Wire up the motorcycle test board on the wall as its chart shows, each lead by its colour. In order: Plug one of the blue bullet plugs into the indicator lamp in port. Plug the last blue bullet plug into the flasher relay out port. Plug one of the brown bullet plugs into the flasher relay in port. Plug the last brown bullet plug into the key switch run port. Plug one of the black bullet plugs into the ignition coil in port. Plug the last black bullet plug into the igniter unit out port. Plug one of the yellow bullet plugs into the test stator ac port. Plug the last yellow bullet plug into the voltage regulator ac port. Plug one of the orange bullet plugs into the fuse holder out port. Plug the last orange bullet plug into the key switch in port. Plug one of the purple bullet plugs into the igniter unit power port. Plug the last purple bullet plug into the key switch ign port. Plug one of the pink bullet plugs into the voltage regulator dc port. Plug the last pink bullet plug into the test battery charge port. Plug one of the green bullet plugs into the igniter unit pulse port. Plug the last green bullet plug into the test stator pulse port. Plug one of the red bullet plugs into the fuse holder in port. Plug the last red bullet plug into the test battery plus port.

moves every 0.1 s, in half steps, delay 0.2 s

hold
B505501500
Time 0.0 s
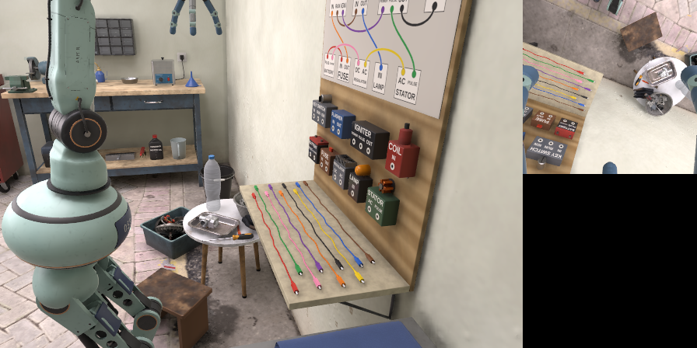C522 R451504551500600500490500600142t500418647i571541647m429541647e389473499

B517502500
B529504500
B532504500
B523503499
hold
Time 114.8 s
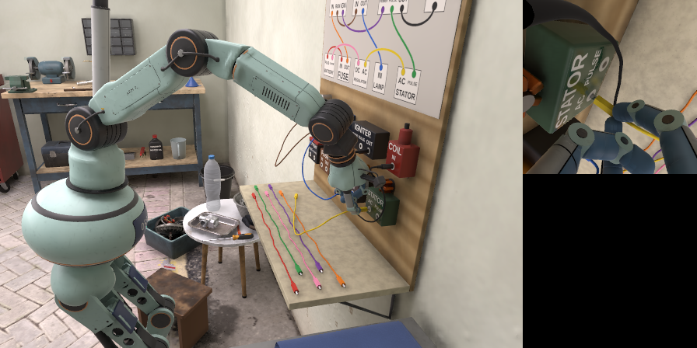C522 R561603454539589523409542492017t500528601i509507645m494508644e463516473

Ri486492490m513491490
Rt500500501i486495491
Rm513494491
Rt500500502
hold
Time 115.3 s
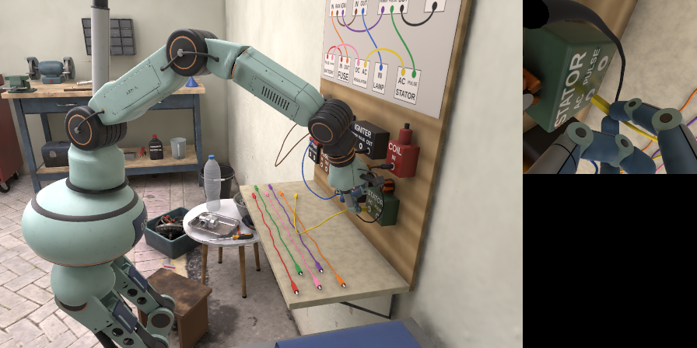C522 R561602454539589523409541492014t500528601i509503644m494504643e463516473

hold
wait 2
R513500504
R519498505
R521498505
R523500507
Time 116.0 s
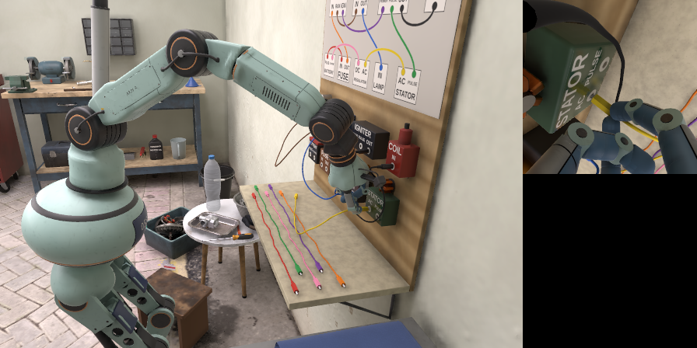C522 R562602454538589523409541492016t500528603i509505644m494507644e463516473

R523502507
R523502507
hold
hold
R507500503t500500498
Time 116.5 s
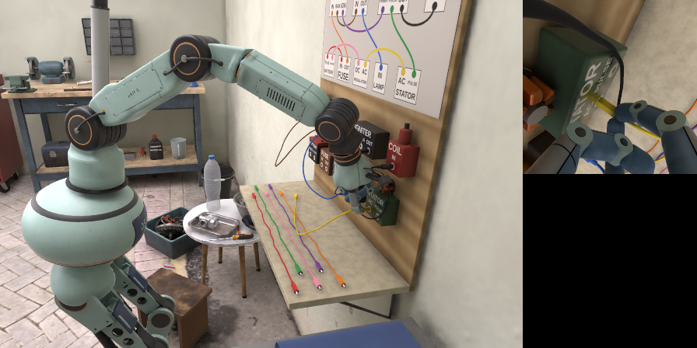C522 R564602455538589523409541492020t500528603i509509645m494511644e465519473

R498502500500500498500t500500497
R498502500
Ri485493491m513491491
Rt500500501m513493491
hold
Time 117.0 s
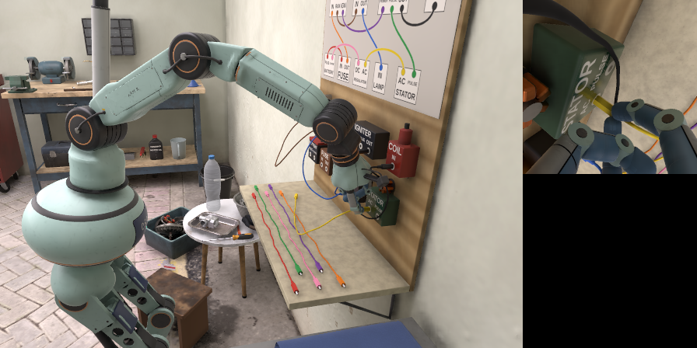C522 R563603455538589523409541492016t500528600i509505644m494507644e464517473

Rt500500502i502502499m497502499
Ri508504499m492504499
hold
Rt500500501i508503499m492504499
Rt500500499i505502502m493502503
Rt500500498i501501503m496500504
Rm499498503
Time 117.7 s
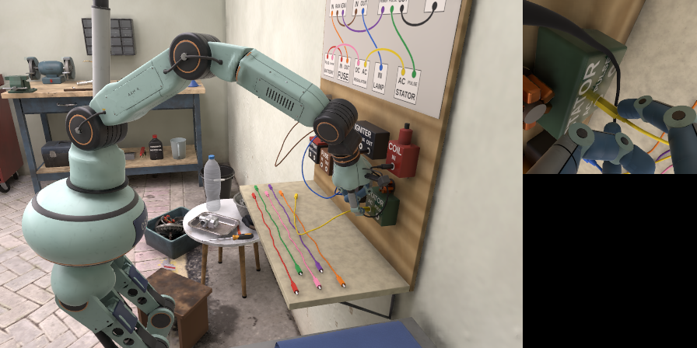C522 R564602455539589523409541492027t500528602i516509643m486511642e464517473

Rm501498502
hold
Rt500500501
hold
Rt500500502
hold
R498498500
R483486495500502500500
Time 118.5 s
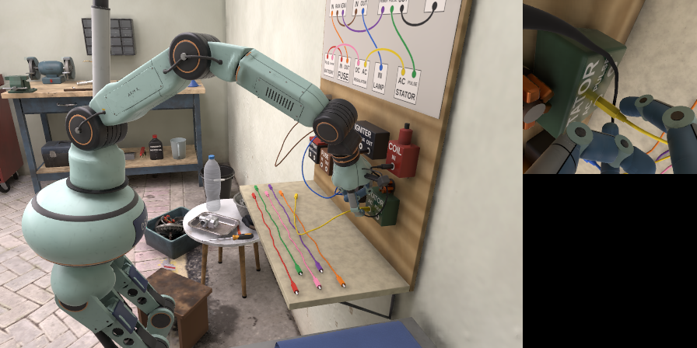C522 R564602455539589523409542492029t500528602i517510646m484510646e464517473

R465476485502504502500
R442484479504502499500
R424504477506500497500
R414520495510498497500
R412530520512494496500
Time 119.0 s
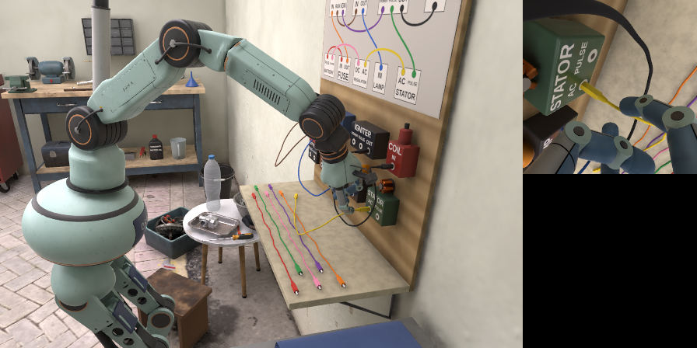C522 R552600451540588525410543495029t500528602i517510646m484510646e457508472

R413534540510492497500
R417534553508492499500
R425534562508490499500
R428536572506488497500
R433536579503486495500
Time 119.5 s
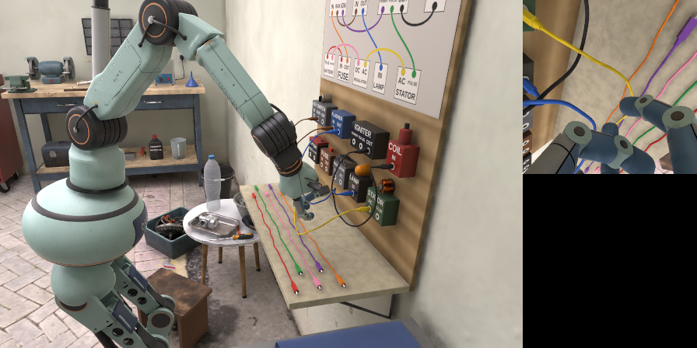C522 R529609463541584535412546493029t500528602i517510646m484510646e448498475

R438536582501484496500
R444534585499484496500
R451532588497482494500
R457530592497478494500
R464526597495476493500
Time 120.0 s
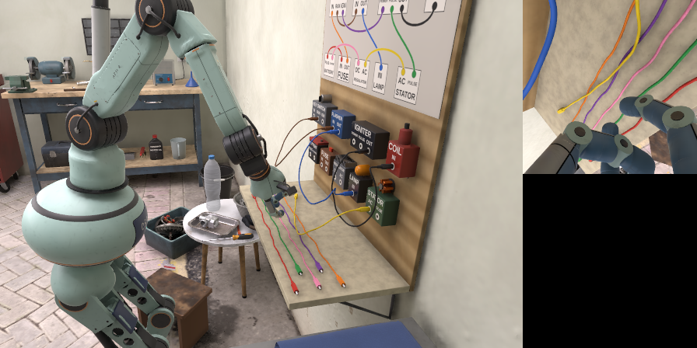C522 R513618486540582541416551480029t500528602i517510646m484510646e446494482

R475522601492472489500
R486516603490470487500
R501512601490470487500
R517512599489470483500
R544510586493474481500
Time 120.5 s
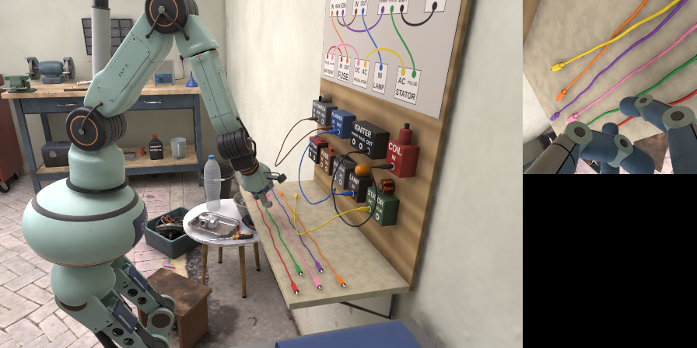C522 R508624513537582544430556456029t500528602i517510646m484510646e448494494

R567508571495478483500
R576506545498486484500
R573504525500494486500
R559502513502498490500
R542502508501498492500
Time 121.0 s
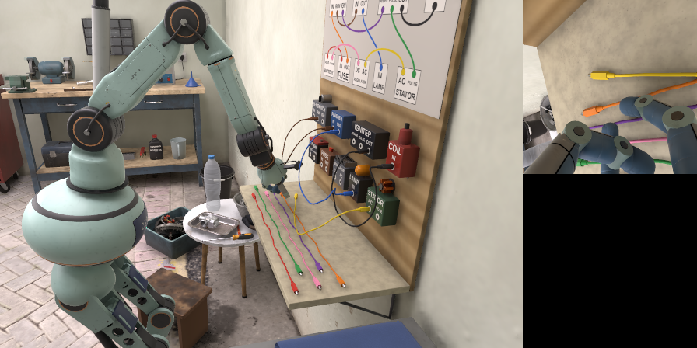C522 R524626530541578547448562442029t500528602i517510646m484510646e456501502

R523500503
hold
hold
hold
R505510503502492500500
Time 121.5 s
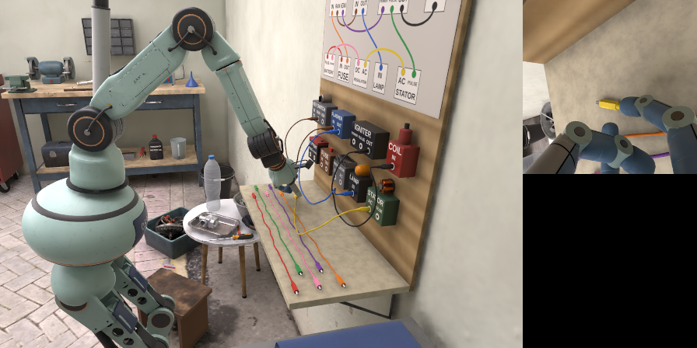C522 R530626531543577547450564441029t500528602i517510646m484510646e458503502

R511518508502484502500
R514526510502482502500
R511528508502484502500
R505526505500490502500
R502522502
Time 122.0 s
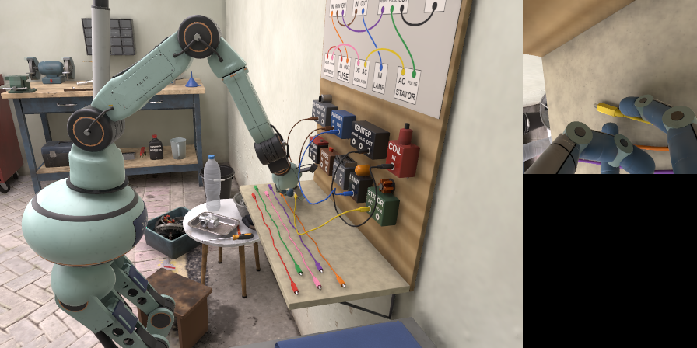C522 R532631533536576553457565437029t500528602i517510646m484510646e463509501

R500512500500500502500
Ri500502502m499503501
R500506502i500505503m498506502
Ri499508503m497509503
Ri490501500m510500500
Ri484497493m515496494
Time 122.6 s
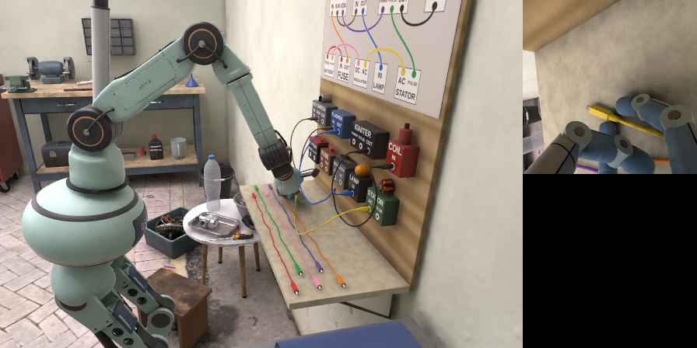C522 R533633533535577554457564436025t500528602i515506646m484507646e465511501

Ri485497493
Ri494499497m506500497
Ri495502499m504503499
Ri494502499
Rt500500499m504502500
